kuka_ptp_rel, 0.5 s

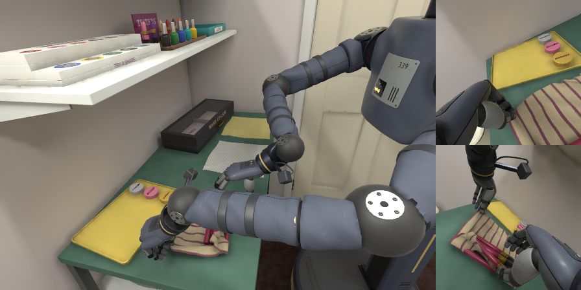R joints 70 -1 -101 87 18 -85 103, 539 119 547, 26 3 -97, 97 -5 26, 40, tips 15 19 124, 21 74 126, 4 74 125, -13 75 121, -28 77 109. L joints 62 32 -70 55 70 -46 18, 707 235 507, -9 -20 -98, -99 9 7, 0, tips 17 -40 125, 17 -51 125, 4 -48 126, -13 -47 122, -28 -49 109. Torso joints 729. Base. Camera 524 623 1021, 8 -86 -50, -100 -6 -6

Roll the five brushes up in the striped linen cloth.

R: GRIP(40.5)
